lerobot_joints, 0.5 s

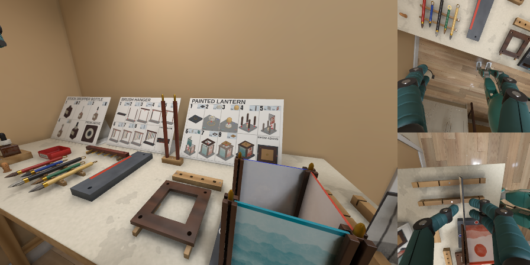R joints 81 88 -74 119 97 -79 -117, 378 -322 156, -6 1 -100, -96 26 6, 19, tips 0 -18 145, 12 18 147, -12 18 146. L joints 97 93 -61 94 -72 110 -62, 415 419 376, -1 0 -100, 1 -100 0, 126, tips 0 75 145, 12 -74 147, -12 -74 147. Torso joints 474. Base. Camera 201 7 292, 95 7 -29, 8 -100 0
{"right_j1.pos": 80.7, "right_j2.pos": 88.3, "right_j3.pos": -74.5, "right_j4.pos": 119.2, "right_j5.pos": 97.0, "right_j6.pos": -79.5, "right_j7.pos": -116.6, "right_grip.pos": 15, "right_thumb_x.pos": 0.0, "right_thumb_y.pos": -18.1, "right_thumb_z.pos": 145.3, "right_index_x.pos": 11.5, "right_index_y.pos": 17.6, "right_index_z.pos": 146.7, "right_middle_x.pos": -11.5, "right_middle_y.pos": 17.6, "right_middle_z.pos": 146.4, "left_j1.pos": 97.0, "left_j2.pos": 93.1, "left_j3.pos": -60.7, "left_j4.pos": 93.5, "left_j5.pos": -72.2, "left_j6.pos": 110.0, "left_j7.pos": -62.1, "left_grip.pos": 100, "left_thumb_x.pos": 0.0, "left_thumb_y.pos": 75.1, "left_thumb_z.pos": 145.4, "left_index_x.pos": 11.5, "left_index_y.pos": -74.0, "left_index_z.pos": 146.6, "left_middle_x.pos": -11.5, "left_middle_y.pos": -74.0, "left_middle_z.pos": 146.6, "t1.pos": 474.0, "forward.pos": 0.0, "left.pos": 0.0, "turn_left.pos": 0.0}

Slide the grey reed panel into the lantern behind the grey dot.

{"right_j1.pos": 80.7, "right_j2.pos": 87.8, "right_j3.pos": -77.2, "right_j4.pos": 119.1, "right_j5.pos": 95.6, "right_j6.pos": -77.1, "right_j7.pos": -116.4, "right_grip.pos": 7, "right_thumb_x.pos": 0.0, "right_thumb_y.pos": -12.4, "right_thumb_z.pos": 144.1, "right_index_x.pos": 11.5, "right_index_y.pos": 12.1, "right_index_z.pos": 145.5, "right_middle_x.pos": -11.5, "right_middle_y.pos": 12.4, "right_middle_z.pos": 145.6, "left_j1.pos": 96.9, "left_j2.pos": 93.1, "left_j3.pos": -60.7, "left_j4.pos": 93.5, "left_j5.pos": -72.2, "left_j6.pos": 110.0, "left_j7.pos": -62.1, "left_grip.pos": 100, "left_thumb_x.pos": 0.0, "left_thumb_y.pos": 75.1, "left_thumb_z.pos": 145.4, "left_index_x.pos": 11.5, "left_index_y.pos": -74.0, "left_index_z.pos": 146.6, "left_middle_x.pos": -11.5, "left_middle_y.pos": -74.0, "left_middle_z.pos": 146.6, "t1.pos": 474.1, "forward.pos": 0.0, "left.pos": -0.1, "turn_left.pos": 0.0}
